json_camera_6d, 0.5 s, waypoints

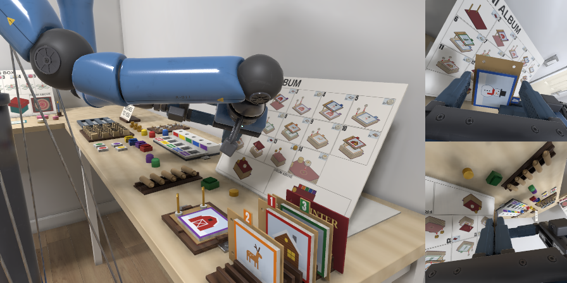R 37 -10 693, -16 40 90, -97 -23 -7, 7. L 15 -72 752, 97 24 7, 16 -39 -91, 88. Base. Camera 317, -2 -97 -26
{"right": {"position": [0.037, -0.010, 0.693], "rotation": [-0.181, 0.888, -0.422, -0.970, -0.232, -0.073], "gripper": 0.007}, "left": {"position": [0.015, -0.072, 0.752], "rotation": [0.189, -0.889, 0.418, 0.164, -0.391, -0.906], "gripper": 0.088}, "base": [0.000, 0.000, 0.000]}

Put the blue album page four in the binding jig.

{"right": {"position": [0.038, -0.010, 0.693], "rotation": [-0.181, 0.889, -0.421, -0.970, -0.232, -0.073], "gripper": 0.004}, "left": {"position": [0.034, -0.068, 0.754], "rotation": [0.184, -0.888, 0.421, 0.154, -0.397, -0.905], "gripper": 0.088}, "base": [0.000, 0.000, 0.000]}
